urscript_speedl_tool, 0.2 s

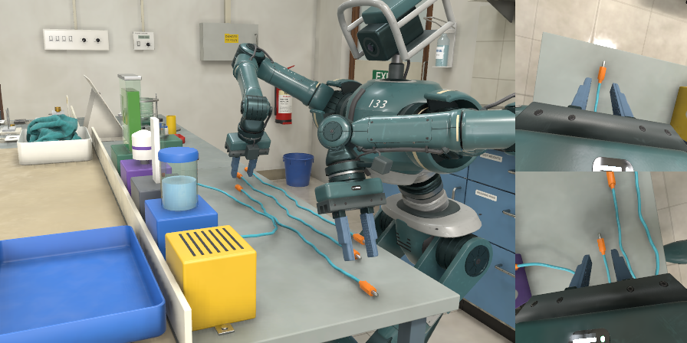R -39 331 1311, -17 90 40, 93 1 38, 36. L 178 332 768, 16 91 -39, -93 0 -37, 35. Base. Camera 393, 0 24 97, 100 -1 0

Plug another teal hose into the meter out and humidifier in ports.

speedl(in_tool([0.000, 0.007, 0.124, 0.00, 0.00, 0.00]), a=5) # right
rq_move(171) # right
speedl(in_tool([0.003, -0.001, 0.124, 0.00, 0.00, 0.00]), a=5) # left
rq_move(173) # left
set_base([0.000, 0.000, 0.00])
